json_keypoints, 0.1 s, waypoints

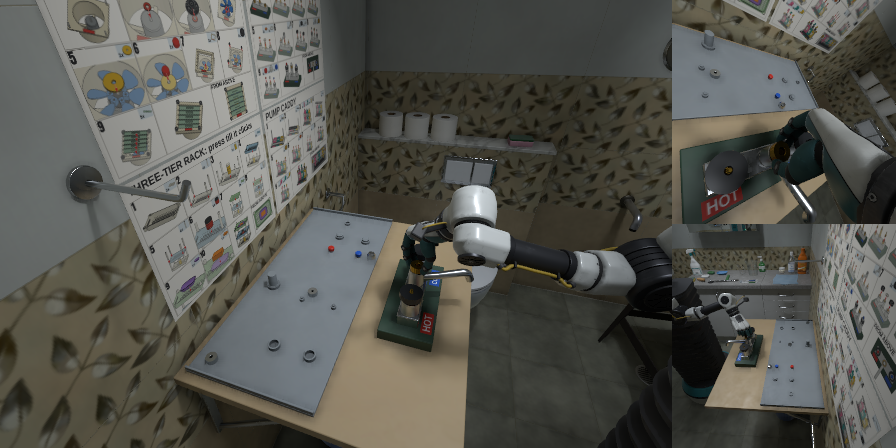R 489 -371 127, 1 1 -100, 52 -85 -1, 24, tips 15 27 124, 24 65 125, 6 66 125, -10 42 57, -22 41 51. Base. Camera 603 241 638, 10 -83 -55, -100 -9 -3
{"arm": {"points": [488.5, -372.9, 246.7, 478.0, -352.6, 126.8, 500.9, -390.3, 126.6], "thumb": [14.5, 26.6, 124.0], "index": [23.9, 65.4, 124.7], "middle": [5.5, 66.0, 125.3], "ring": [-10.2, 41.6, 56.6], "little": [-21.7, 41.3, 51.3]}, "base": [0.0, 0.0, 0.000]}

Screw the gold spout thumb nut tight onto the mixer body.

{"arm": {"points": [489.3, -371.4, 247.4, 494.8, -357.2, 127.5, 484.5, -384.3, 127.3], "thumb": [16.8, 44.7, 119.1], "index": [22.8, 57.0, 122.8], "middle": [5.3, 55.9, 121.2], "ring": [-10.2, 43.6, 55.6], "little": [-21.4, 41.5, 50.7]}, "base": [-0.2, 0.7, 0.000]}
